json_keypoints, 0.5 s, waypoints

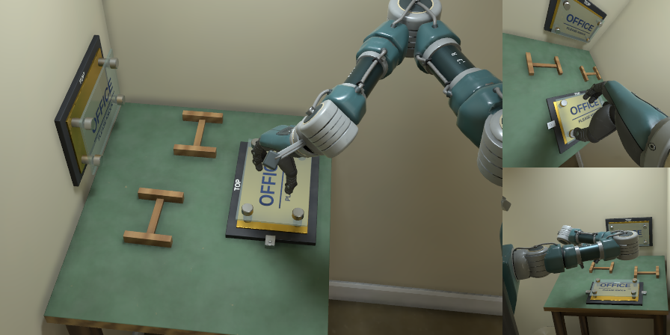R 376 -374 1036, 0 -1 -100, 43 -91 1, 63, tips 15 8 124, 24 86 125, 6 86 125, -9 40 66, -21 39 59. Base. Camera 597 399 1919, -15 -67 -73, -98 21 1
{"arm": {"points": [375.7, -373.3, 1156.3, 358.4, -336.6, 1036.0, 393.6, -411.6, 1036.6], "thumb": [14.7, 7.6, 124.1], "index": [23.8, 85.5, 125.4], "middle": [5.9, 85.5, 124.8], "ring": [-9.5, 39.7, 65.9], "little": [-21.3, 39.4, 59.4]}, "base": [0.0, 0.0, 0.000]}

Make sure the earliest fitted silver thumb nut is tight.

{"done": true}
